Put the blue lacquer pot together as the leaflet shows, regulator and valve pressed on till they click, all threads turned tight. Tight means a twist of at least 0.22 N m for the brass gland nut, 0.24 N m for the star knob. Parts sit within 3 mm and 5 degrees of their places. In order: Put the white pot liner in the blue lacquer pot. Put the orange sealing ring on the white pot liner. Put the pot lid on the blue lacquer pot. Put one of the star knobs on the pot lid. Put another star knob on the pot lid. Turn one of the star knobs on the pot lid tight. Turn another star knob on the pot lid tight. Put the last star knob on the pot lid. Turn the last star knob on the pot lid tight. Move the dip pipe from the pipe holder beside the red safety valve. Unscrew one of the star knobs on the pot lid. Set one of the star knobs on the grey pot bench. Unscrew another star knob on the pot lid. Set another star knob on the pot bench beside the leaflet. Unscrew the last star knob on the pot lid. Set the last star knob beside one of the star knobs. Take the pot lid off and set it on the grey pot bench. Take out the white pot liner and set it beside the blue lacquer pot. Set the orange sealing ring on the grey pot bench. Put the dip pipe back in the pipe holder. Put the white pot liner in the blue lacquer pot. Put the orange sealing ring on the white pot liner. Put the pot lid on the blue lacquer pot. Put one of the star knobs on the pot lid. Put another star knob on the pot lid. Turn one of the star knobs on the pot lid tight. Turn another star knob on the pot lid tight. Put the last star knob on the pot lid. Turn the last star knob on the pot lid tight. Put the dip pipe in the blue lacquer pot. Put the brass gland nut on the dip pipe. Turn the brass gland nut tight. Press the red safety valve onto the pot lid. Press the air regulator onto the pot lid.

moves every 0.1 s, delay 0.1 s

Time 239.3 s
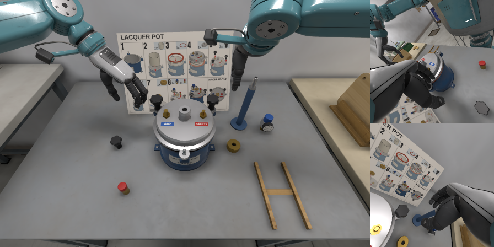C550 R535565345500600500518500598042t515518624i521575625m504575626e597513288 L454580337500600500404500527053t515487624i521420626m504420625e392529288 E500550

R529491500500482500500 L464527487500482500500
R528491501500483500500 L470533490500485500500
R526492501500484500500 L478537492500489500500
R521494500500487500500 L486539495500493500500e491512490
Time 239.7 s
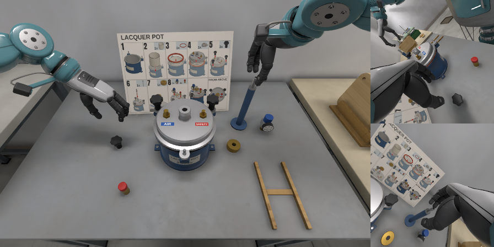C550 R546561345499600500493499600042t515518624i521575625m504575626e610516279 L441593332500600500400500504052t515487624i521420626m504420625e380535277 E500550

R515495500500491500500 L492540497500496500500e496512495
R508497500500495499500 L496534499500498500500e500512500
L498527500e502511502
L500515500
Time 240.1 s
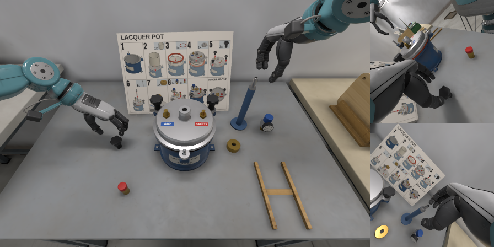C550 R550560345500600501484499599042t515518624i521575625m504575626e613517276 L439607331500600500400500500052t515487624i521420626m504420625e380539277 E500550

hold
hold
hold
hold
L500505500t500495500i500505500m500505500
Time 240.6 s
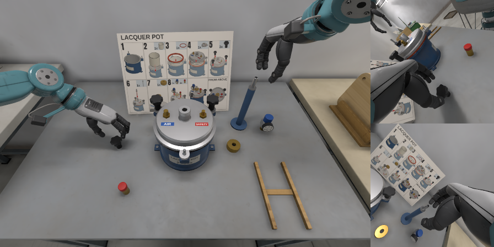C550 R550560345500600500484500599042t515518624i521575625m504575626e613517276 L439609331500600500400500501052t515487624i521420626m504420625e380540277 E500550

L500510500
L499514500t500496500i500503500m500501500
L499514501t501485497i500510498m500505499
L500514500t500497500i500503500m500502500
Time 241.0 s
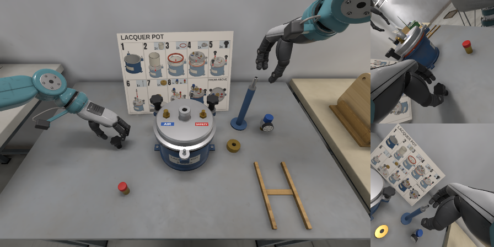C550 R550560345500600500484500599042t515518624i521575625m504575626e613517276 L439615331500600500400500501035t515476623i521428625m504425625e380543277 E500550

L501512500t500502500i500499500m500501500
L500508500
hold
hold
